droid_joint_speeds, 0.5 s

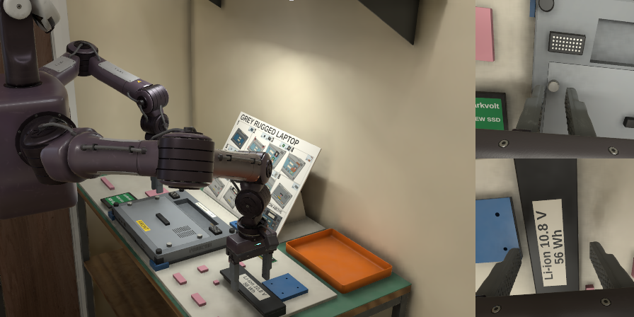R joints 107 56 -125 101 -67 5 38, 470 -312 835, 0 0 -100, -100 -8 0, 76. L joints 107 49 -118 115 -72 4 -21, 425 212 868, 0 0 -100, 10 -100 0, 23. Torso joints 685. Base. Camera -70 -1274 1564, 43 83 -36, 89 -46 1

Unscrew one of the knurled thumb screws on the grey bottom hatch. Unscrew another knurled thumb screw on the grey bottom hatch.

[0.03, -0.21, 0.18, 0.19, -0.12, 0.03, 0.22, 0.67, 0.08, -0.03, -0.09, 0.01, 0.05, 0.04, -0.68, 0.79, -0.003, 0.000, 0.000, 0.000]
